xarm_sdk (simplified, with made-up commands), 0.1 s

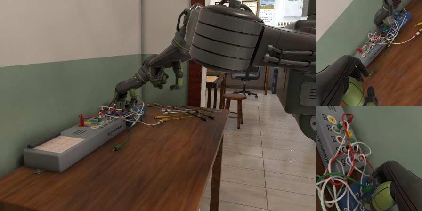R 678 -73 70, 24 -14 -96, 84 53 13, 17, tips 15 24 123, 16 69 125, 6 44 71, -10 40 63, -21 39 57. L 425 152 192, -1 0 -100, -97 25 1, 13, tips 17 -27 107, 17 -67 108, 6 -43 74, -10 -40 66, -21 -39 59. Base. Camera 202 892 333, 31 -92 -23, -95 -32 1
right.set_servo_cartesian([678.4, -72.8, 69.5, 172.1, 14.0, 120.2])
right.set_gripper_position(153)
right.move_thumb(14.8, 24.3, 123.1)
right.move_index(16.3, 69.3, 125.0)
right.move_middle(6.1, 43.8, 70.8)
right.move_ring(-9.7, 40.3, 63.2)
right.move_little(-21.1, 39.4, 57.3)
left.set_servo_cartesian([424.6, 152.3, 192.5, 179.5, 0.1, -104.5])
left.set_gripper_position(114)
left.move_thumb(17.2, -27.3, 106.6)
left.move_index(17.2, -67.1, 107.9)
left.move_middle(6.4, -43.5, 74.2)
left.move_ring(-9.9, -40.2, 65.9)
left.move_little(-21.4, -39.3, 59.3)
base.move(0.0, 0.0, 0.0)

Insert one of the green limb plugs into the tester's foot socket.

right.set_servo_cartesian([674.9, -68.4, 77.1, 172.1, 13.9, 120.2])
right.set_gripper_position(206)
right.move_thumb(15.3, 14.4, 121.9)
right.move_index(15.1, 81.3, 125.5)
right.move_middle(6.1, 43.8, 71.5)
right.move_ring(-9.7, 40.3, 62.8)
right.move_little(-20.8, 40.0, 57.3)
left.set_servo_cartesian([424.6, 152.3, 192.6, 179.6, 0.1, -104.5])
left.set_gripper_position(119)
left.move_thumb(17.5, -27.2, 106.5)
left.move_index(17.1, -67.7, 107.7)
left.move_middle(6.4, -43.5, 74.3)
left.move_ring(-9.9, -40.2, 65.8)
left.move_little(-21.2, -39.4, 59.1)
base.move(0.1, 0.1, 0.0)
